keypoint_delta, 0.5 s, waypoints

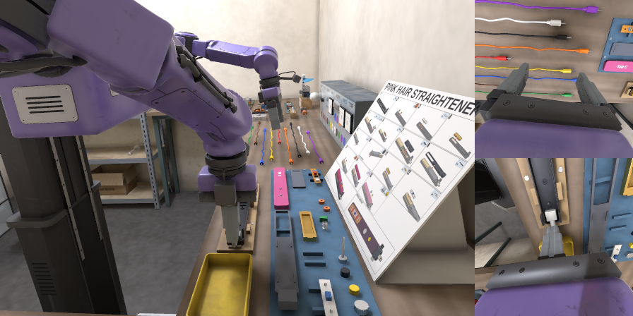R -29 301 478, 0 100 0, 99 0 -11, 0. L 124 227 1040, 16 99 -3, -24 0 -97, 94. Base. Camera 348, -2 32 95, 100 7 0

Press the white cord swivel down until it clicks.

R504505527495500500504500499 L500500500 B500500500
